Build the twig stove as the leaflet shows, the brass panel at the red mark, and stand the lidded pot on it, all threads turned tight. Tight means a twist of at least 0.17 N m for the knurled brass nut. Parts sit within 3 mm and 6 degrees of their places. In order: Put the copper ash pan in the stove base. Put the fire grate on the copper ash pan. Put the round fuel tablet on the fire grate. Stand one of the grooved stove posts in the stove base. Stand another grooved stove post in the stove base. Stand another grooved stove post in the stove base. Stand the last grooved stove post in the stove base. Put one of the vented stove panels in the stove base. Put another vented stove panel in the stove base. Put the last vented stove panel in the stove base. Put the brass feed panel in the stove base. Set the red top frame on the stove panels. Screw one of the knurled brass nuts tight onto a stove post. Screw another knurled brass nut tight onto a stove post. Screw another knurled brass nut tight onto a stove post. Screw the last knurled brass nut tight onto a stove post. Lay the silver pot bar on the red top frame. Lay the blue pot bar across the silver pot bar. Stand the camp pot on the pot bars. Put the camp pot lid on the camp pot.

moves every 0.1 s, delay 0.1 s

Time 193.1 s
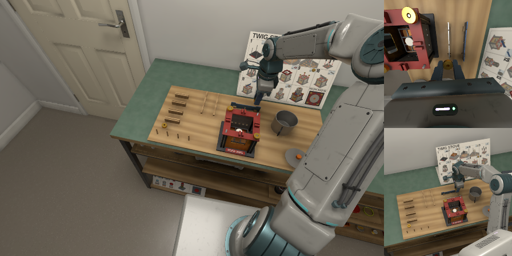C554 R566639385501600500506500600024e578538308

R499490486500462500500
R498491486500461500500
R498493486500461500500
R499495485500462500500
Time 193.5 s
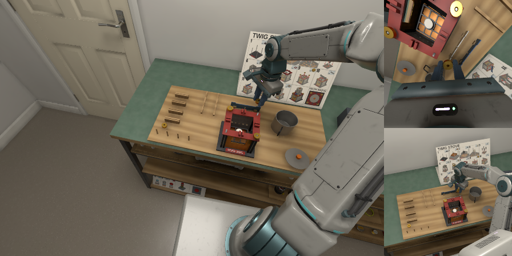C554 R566635379501600501451500587024e582536302

R499496485500462501500
R499497486500461501500
R499499487499463500500
R499502488499467500500
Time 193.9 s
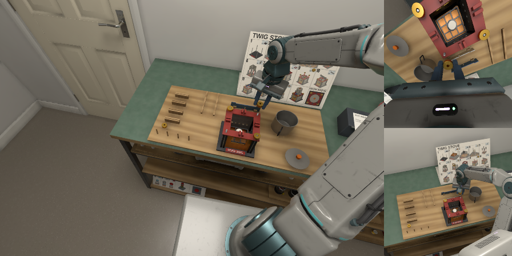C554 R565634373500600501412500548024e586536297

R499506492500479500500
R500509496500490500500
R500507499
R499503500500499500500
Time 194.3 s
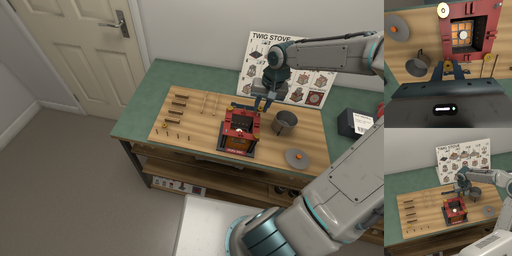C554 R565636370501600500403501523024e589538296

hold
hold
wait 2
R501500500
R501501500
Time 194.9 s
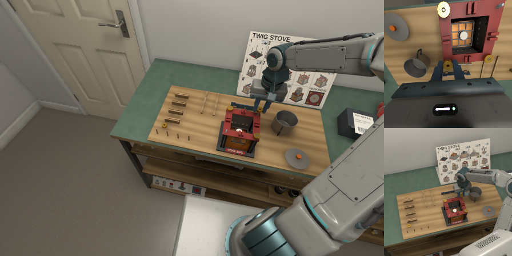C554 R565637370501600501403501523024e589538296

hold
hold
hold
R499503500500500500490
R499507500
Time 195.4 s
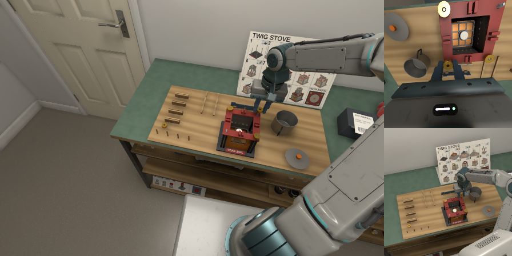C554 R565637370501600501403501523024e589538297

R500509500
R500508500
R500507500
R500506500500504500500e503503503
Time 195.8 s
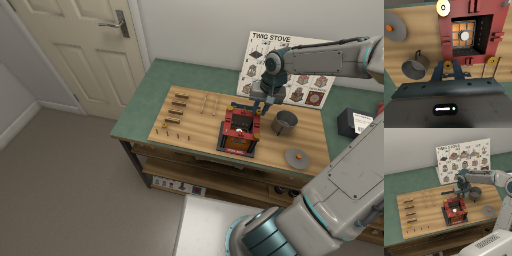C554 R565641370501600500403501523023e590539298

R500503500500523500500e494497502
R500502500500544500500
R500502500500556500500
R500502500500558500500
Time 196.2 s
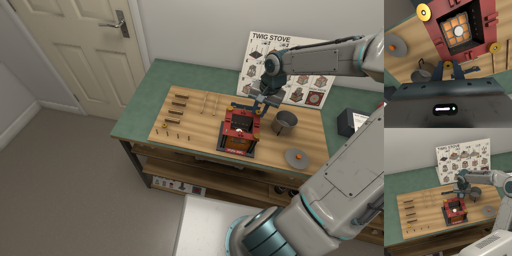C554 R565641371501600501427500569023e584536299

R500502500500559500500
R501502500500559500500
R501502500500558500500
R501502500500558500500
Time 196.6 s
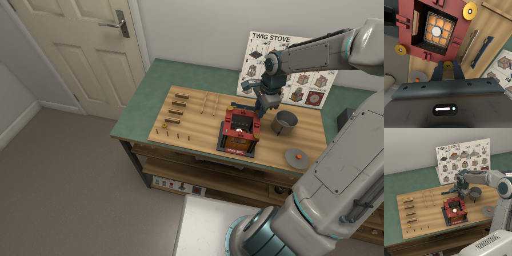C554 R565641371501600501502499600023e575532300

R501502500500559500500e484495503
R501502500500559500500
R501502500500558500500
R501502500500558500500
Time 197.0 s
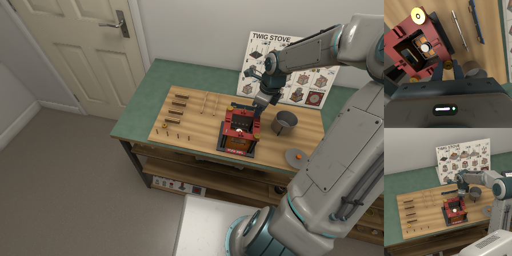C554 R565641371501600501575499566023e568530301

R501502500500559500500
R501502500500559500500
R501502500500559500500
R501502500500558500500
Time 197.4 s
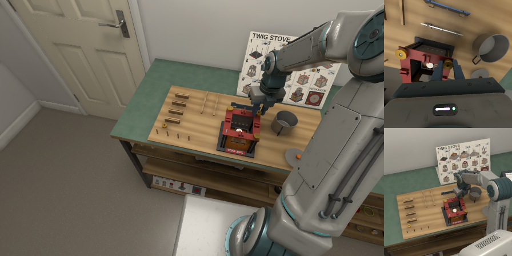C554 R565641371501600501599499488023e561528302

R501502500500558500500
R501501500500559500500e490500502
R501501500500559500500
R501501500501558500500
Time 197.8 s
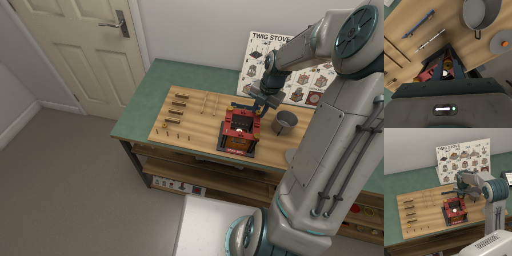C554 R565641370501600500557500418023e556528302

R501501500501558500500
R501501500501559500500
R501501500501559500500
R502501500501558500500
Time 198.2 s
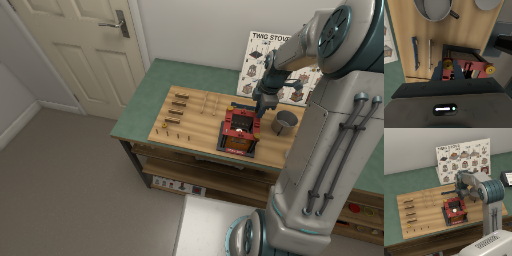C554 R565641370501600500478501403023e550528303

R502501500501558500500
R502501500501559500500
R502501500501559500500
R502501500500555500510e491501503
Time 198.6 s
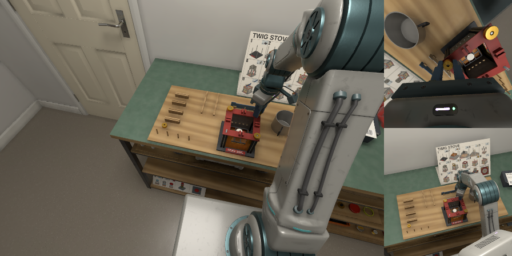C554 R565641370500600501413500451023e545528304

R502501500500535499500
R502501501500514499500
hold
R500499500500496500500
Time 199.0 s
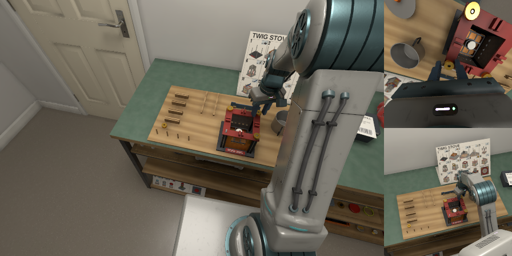C554 R565642370501600500402501481033e543528305

R500500499500477500500
R500500500500456500500
R500500500500445500500
R500500500500442500500
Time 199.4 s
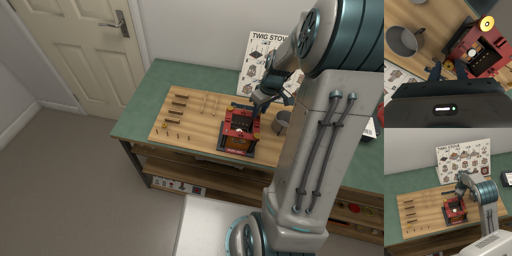C554 R565642370501600501425501434033e547528304

R500500500500442500500
R500500500500442500500
R500500500499443500500
R499500500499443500500
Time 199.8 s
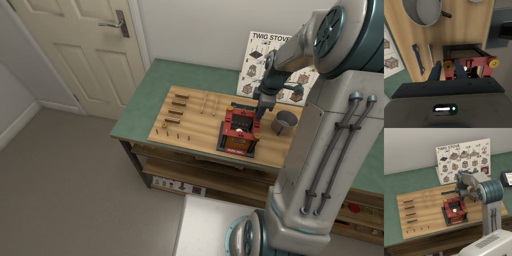C554 R565642370501600501499501400033e551528303

R500500500500442500500
R500500500500442500500
R500500500500443500500
R500500500499443500500e517502498
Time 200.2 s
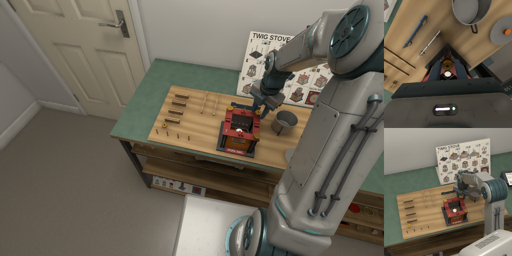C554 R565642370501600501574500432033e556528302

R500500500499442500500
R500500500500442500500
R499500500500443500500
R500500500500443500500
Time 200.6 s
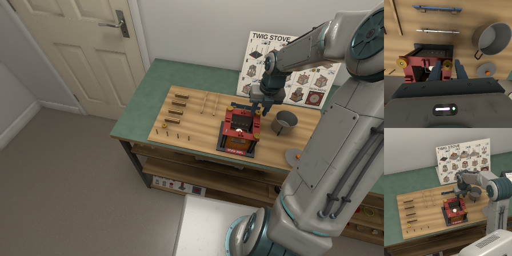C554 R565642370501600501600499509033e563529301

R500500500500443500500
R500500500500442500500
R499500499500442500500
R500500500500443500500
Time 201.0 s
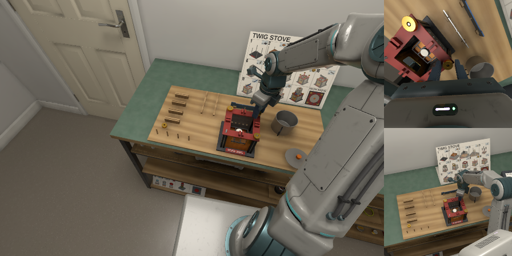C554 R565642370500600501560499580033e569530300

R500500500500443500500
R500500500500442500500e521508498
R500500500500442500500
R500500500500443500500
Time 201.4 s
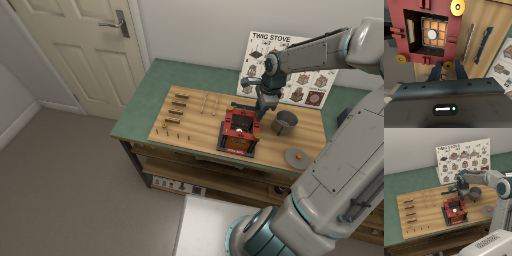C554 R565642370500600501480500598033e577533299

R500500500500443500500
R500501500500442500500
R500500500500442500500
R499500500500447500466e523513499
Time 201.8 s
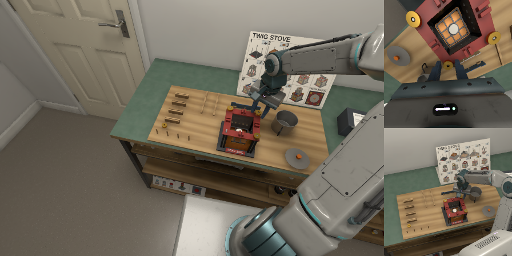C554 R565642370501600500414500551033e586537299

R499500500500466500500
hold
R499500500500498500500
hold
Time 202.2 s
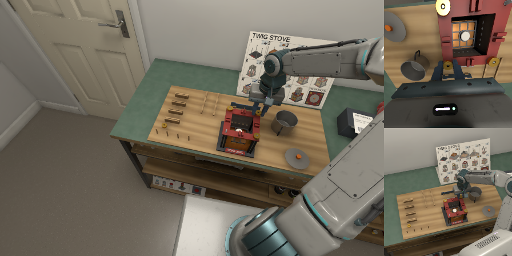C554 R565642370501600500403501523023e590540299

hold
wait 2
R499500500500523500500
R499500500500547500500
R499500500500557500500
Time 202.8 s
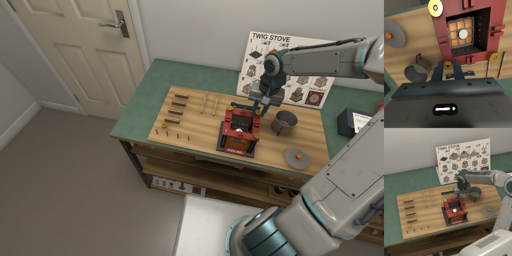C554 R565642370501600500415501553023e586537299

R500500500500558500500
R500500500500558500500
R500500500500558500500
R500500500500557500500
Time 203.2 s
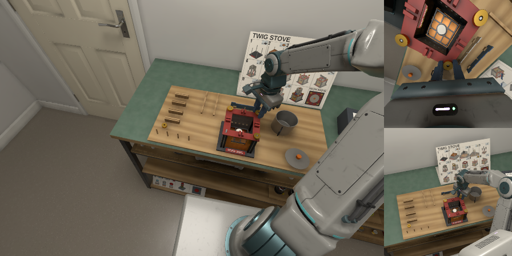C554 R565642370500600500482500598023e577533300

R500500500500557500500e483493501
R500500500500558500500
R500500500500558500500
R500500500500557500500
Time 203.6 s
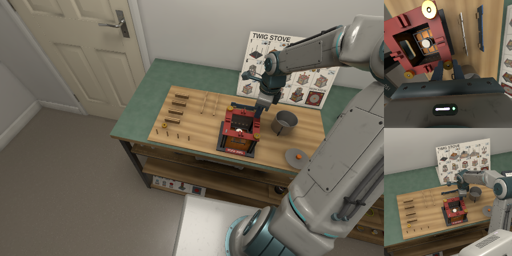C554 R565642370500600501561499579023e569530301

R500500500500557500500
R500499500500558500500
R500499499500558500500
R500499499500558500500e488498501
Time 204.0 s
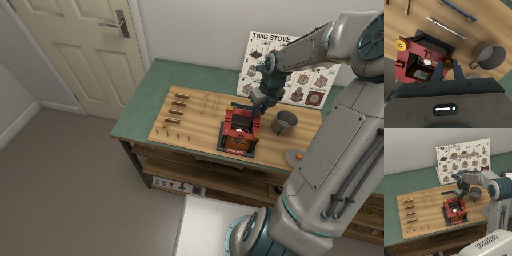C554 R565642370500600501600500508023e562529301

R501499499500557500500
R501499499500557500500
R501499500500558500500
R500499500500558500500
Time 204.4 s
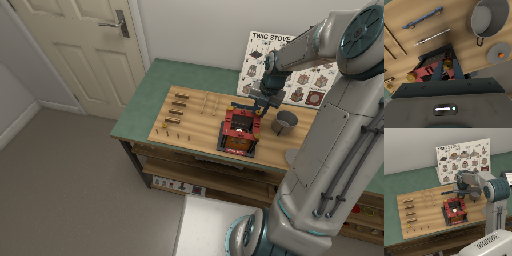C554 R565642370500600501573500431023e557528302

R500499500500557500500
R501499500500557500500
R501499500500558500500
R501499500500558500500
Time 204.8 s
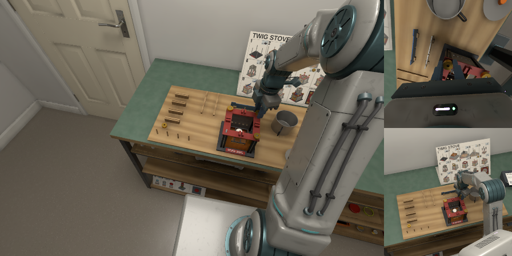C554 R565642370500600500498500400023e551528303

R501499500501557500500e490499501
R501499500501557500500
R501499500500558500500
R501499500500558499500
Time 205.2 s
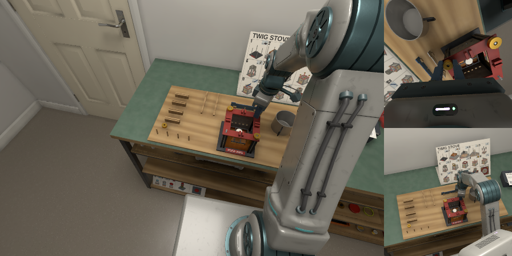C554 R564642370500600500424500435023e547528304

R501498500501554500510
R501498500501534500500
R500500500500509499500
R500501500499479499500
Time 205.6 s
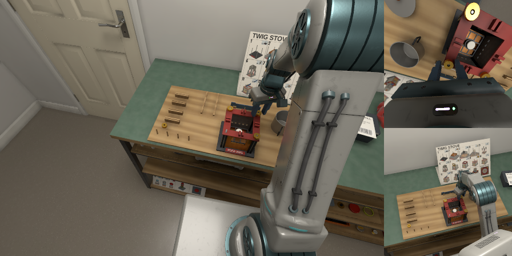C554 R565642370501600501402501479033e543528305

R500501500499455500500
R500500499500444500500
R500500500500442500500
R499500500500443500500e516500497
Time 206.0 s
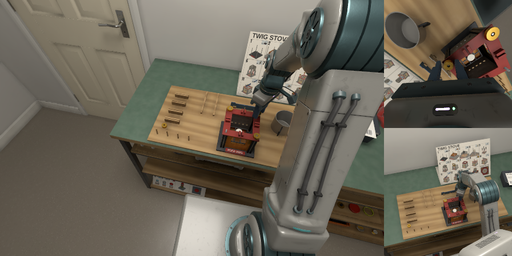C554 R565642370501600501441501419033e547528304

R500500500499443500500
R501500500499442500500
R500500500500442500500
R499500500500443500500
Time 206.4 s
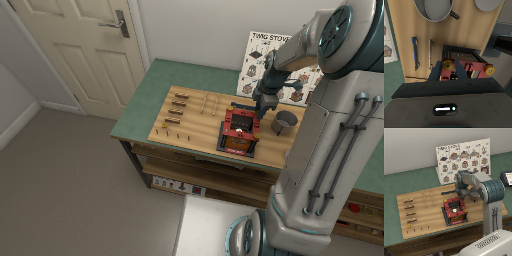C554 R565642370501600501520500402033e553528303

R500499500500443500500
R500500500500442500500
R500500500500442500500
R500500499499443500500
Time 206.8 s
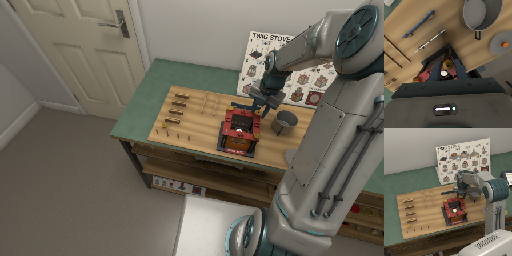C554 R565642370501600501586500449033e558528302

R500500500499443500500
R500501500500443500500
R500500500500442500500e517503497
R499500499500442500500
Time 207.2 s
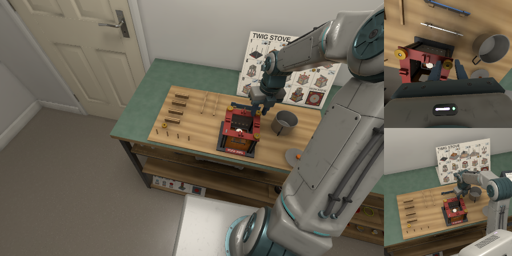C554 R565642370501600501595499530033e564529301

R500500500500443500500
R500500500500443500500
R500500500500442500500
R500500500500442500500
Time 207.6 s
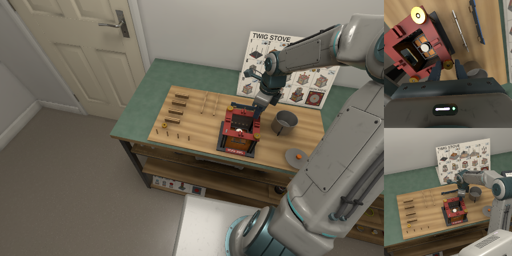C554 R565642370500600501542499591033e571531300

R500500500500443500500
R500500500500443500500e521508498
R500500500500442500500
R500500500500442500500
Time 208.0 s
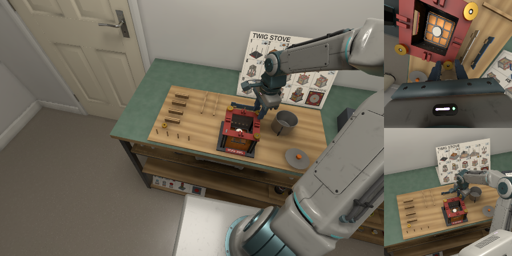C554 R565642370501600500461500592033e579534299

R499500500500443500500
R499500500500443500500
R500500500500446500500
R500500500500466500500
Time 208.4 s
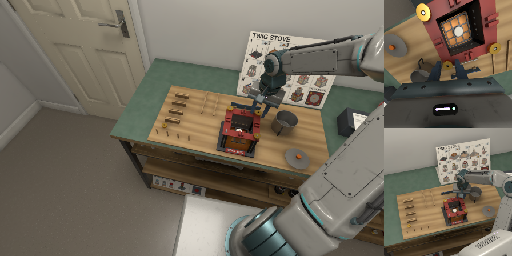C554 R565641370501600500406501534033e588538299

R500500500500487500500
hold
R500500500500500500467
R500501500
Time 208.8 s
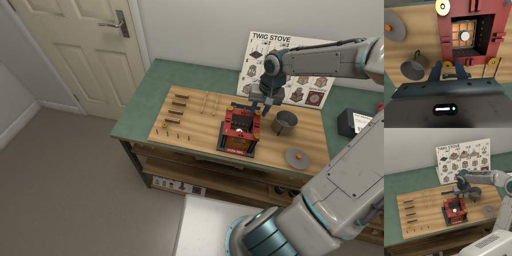C554 R565642370501600500403501523025e589539299

hold
hold
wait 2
R499501500500524501500
R499501500500547501500e485491500
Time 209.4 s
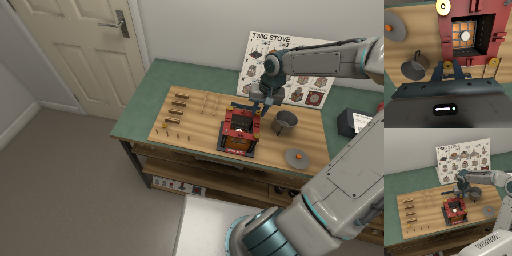C554 R565642370501600500403501526024e588539299

R499501500500557500500
R500501500500557500500
R500501500500558500500
R500501500500558500500
